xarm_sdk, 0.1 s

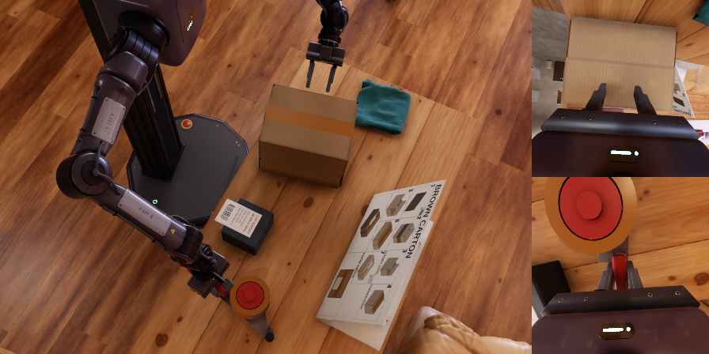R 363 -572 60, 24 -8 -97, -31 -95 0, 22. L 470 76 162, 3 -88 -48, 100 3 -1, 50. Base. Camera 593 -910 1624, -12 40 -91, 96 28 0
right.set_servo_cartesian([363.5, -572.2, 59.7, 179.8, -14.8, -17.9])
right.set_gripper_position(169)
left.set_servo_cartesian([469.8, 76.1, 162.1, -179.1, 61.5, 92.7])
left.set_gripper_position(385)
base.move(0.0, 0.0, 0.0)

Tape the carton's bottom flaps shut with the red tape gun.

right.set_servo_cartesian([365.0, -572.2, 42.9, 180.0, -15.4, -18.0])
right.set_gripper_position(92)
left.set_servo_cartesian([470.0, 76.2, 145.4, -179.1, 61.5, 92.7])
base.move(0.1, 0.0, 0.0)
